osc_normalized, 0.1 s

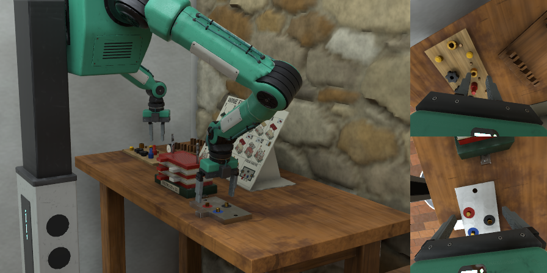R 361 -146 868, -1 17 -98, 100 0 -1, 110. L 541 592 889, 0 0 -100, 82 -57 0, 35. Base. Camera -639 -1700 1457, 51 83 -21, 85 -53 0

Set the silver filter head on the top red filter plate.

[0.000, 0.001, -0.051, 0.000, 0.000, 0.000, -1.00, 0.000, 0.000, 0.000, 0.000, 0.000, 0.000, 0.36, 0.000, 0.000, 0.000]
